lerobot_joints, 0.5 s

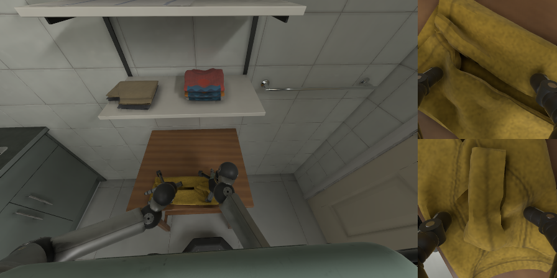R joints -5 -3 -30 112 45 -99 5, 402 -23 803, 9 29 -95, 94 -34 -1, 76, tips 0 -48 145, 23 103 129, 0 46 146, -23 103 129. L joints 15 42 -71 121 43 -88 144, 421 189 799, 44 19 -88, 39 -92 0, 92, tips 0 56 145, 23 -103 129, 0 -54 146, -23 -103 129. Torso joints 783. Base. Head -3 49. Camera 130 -3 1507, 66 -3 -75, -5 -100 0
{"right_j1.pos": -5.4, "right_j2.pos": -3.4, "right_j3.pos": -30.3, "right_j4.pos": 112.1, "right_j5.pos": 44.9, "right_j6.pos": -98.7, "right_j7.pos": 5.2, "right_grip.pos": 60, "right_thumb_x.pos": 0.0, "right_thumb_y.pos": -47.5, "right_thumb_z.pos": 144.8, "right_index_x.pos": 23.0, "right_index_y.pos": 103.0, "right_index_z.pos": 128.9, "right_middle_x.pos": 0.0, "right_middle_y.pos": 46.0, "right_middle_z.pos": 146.5, "right_ring_x.pos": -23.0, "right_ring_y.pos": 102.6, "right_ring_z.pos": 128.9, "left_j1.pos": 15.3, "left_j2.pos": 42.0, "left_j3.pos": -71.0, "left_j4.pos": 121.3, "left_j5.pos": 42.7, "left_j6.pos": -88.1, "left_j7.pos": 143.8, "left_grip.pos": 73, "left_thumb_x.pos": 0.0, "left_thumb_y.pos": 55.6, "left_thumb_z.pos": 145.0, "left_index_x.pos": 23.0, "left_index_y.pos": -102.9, "left_index_z.pos": 128.9, "left_middle_x.pos": 0.0, "left_middle_y.pos": -54.4, "left_middle_z.pos": 146.4, "left_ring_x.pos": -23.0, "left_ring_y.pos": -102.6, "left_ring_z.pos": 129.0, "t1.pos": 782.6, "forward.pos": 0.0, "left.pos": 0.0, "turn_left.pos": 0.0, "pan.pos": -3.0, "tilt.pos": 48.7}

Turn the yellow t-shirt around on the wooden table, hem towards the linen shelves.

{"right_j1.pos": -5.2, "right_j2.pos": -2.9, "right_j3.pos": -30.8, "right_j4.pos": 112.1, "right_j5.pos": 46.5, "right_j6.pos": -97.6, "right_j7.pos": 8.5, "right_grip.pos": 61, "right_thumb_x.pos": 0.0, "right_thumb_y.pos": -48.0, "right_thumb_z.pos": 144.8, "right_index_x.pos": 23.0, "right_index_y.pos": 103.0, "right_index_z.pos": 129.1, "right_middle_x.pos": 0.0, "right_middle_y.pos": 46.4, "right_middle_z.pos": 146.5, "right_ring_x.pos": -23.0, "right_ring_y.pos": 102.3, "right_ring_z.pos": 129.1, "left_j1.pos": 6.4, "left_j2.pos": 37.3, "left_j3.pos": -56.4, "left_j4.pos": 119.5, "left_j5.pos": 33.7, "left_j6.pos": -84.2, "left_j7.pos": 137.5, "left_grip.pos": 74, "left_thumb_x.pos": 0.0, "left_thumb_y.pos": 56.1, "left_thumb_z.pos": 145.0, "left_index_x.pos": 23.0, "left_index_y.pos": -103.0, "left_index_z.pos": 129.1, "left_middle_x.pos": 0.0, "left_middle_y.pos": -55.0, "left_middle_z.pos": 146.6, "left_ring_x.pos": -23.0, "left_ring_y.pos": -102.8, "left_ring_z.pos": 128.6, "t1.pos": 783.2, "forward.pos": -0.1, "left.pos": 0.2, "turn_left.pos": 0.0, "pan.pos": -3.0, "tilt.pos": 48.6}
